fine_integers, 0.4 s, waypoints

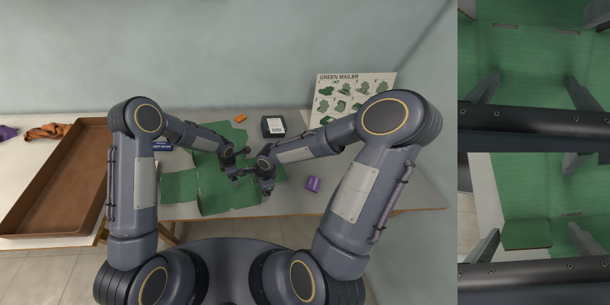R 380 -131 48, -1 0 -100, 98 22 -1, 101. L 466 -27 17, 5 -23 -97, -98 -21 0, 99. Base. Head 0 52. Camera 46 1 722, 61 0 -79, 0 -100 0
37988,-13065,4778,-19591,-24494,85,10110,46606,-2699,1668,23199,-18677,2815,9885,0,0,0,11,9087

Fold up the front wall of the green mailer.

40893,-12446,7365,-19596,-24488,-66,9588,46548,-2675,441,23219,-18672,2779,9903,-14,-10,-4,10,9075
